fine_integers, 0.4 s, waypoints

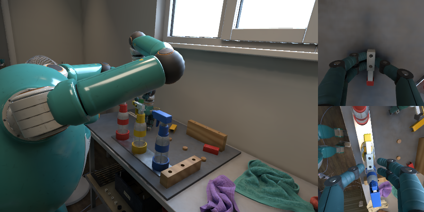R 382 48 285, 10 0 -99, 98 17 10, 26, tips 0 -22 146, 12 21 147, -12 21 146. L 514 253 31, 3 3 -100, -79 -62 -4, 11, tips 0 14 145, 12 -14 146, -12 -13 146. Base. Camera 85 -706 510, 44 85 -31, 90 -43 8
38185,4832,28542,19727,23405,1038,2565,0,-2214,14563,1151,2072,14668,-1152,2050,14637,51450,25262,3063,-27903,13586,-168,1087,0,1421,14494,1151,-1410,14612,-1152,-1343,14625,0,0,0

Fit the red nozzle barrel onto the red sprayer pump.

38154,4791,30949,19723,23408,1034,2590,0,-2167,14555,1151,2085,14663,-1152,2036,14631,51456,25285,6532,-27903,13585,-171,0,0,-19,13852,1151,-357,14218,-1152,-210,14196,-7,0,-3
